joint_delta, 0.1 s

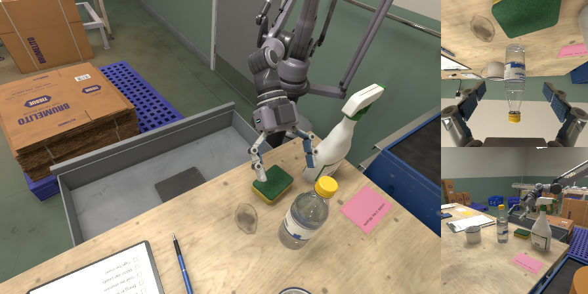R joints 16 18 122 42 58 -60, 582 -24 1034, 66 41 -63, -52 85 0, 106. Camera 899 -122 1430, -66 -10 -74, -21 98 6

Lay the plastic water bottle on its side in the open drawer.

R468545510484478528500
